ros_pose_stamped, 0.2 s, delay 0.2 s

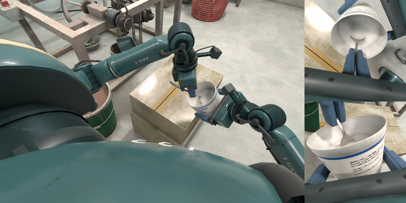R 479 90 506, 31 71 -63, 92 -5 39, 103. L 446 146 557, 16 -30 -94, -87 -49 1, 6. Camera 88 46 962, 47 37 -80, 62 -79 0
right_pose: {position: {x: 0.4786, y: 0.0900, z: 0.5059}, orientation: {x: -0.597, y: -0.677, z: -0.409, w: 0.134}}
right_gripper: {position: 0.1027}
left_pose: {position: {x: 0.4456, y: 0.1463, z: 0.5573}, orientation: {x: 0.852, y: -0.494, z: 0.146, w: 0.091}}
left_gripper: {position: 0.0058}

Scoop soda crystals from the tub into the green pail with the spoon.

right_pose: {position: {x: 0.4785, y: 0.0899, z: 0.5066}, orientation: {x: -0.597, y: -0.677, z: -0.410, w: 0.134}}
right_gripper: {position: 0.0981}
left_pose: {position: {x: 0.4516, y: 0.1354, z: 0.5475}, orientation: {x: 0.843, y: -0.490, z: 0.191, w: 0.115}}
left_gripper: {position: 0.0004}
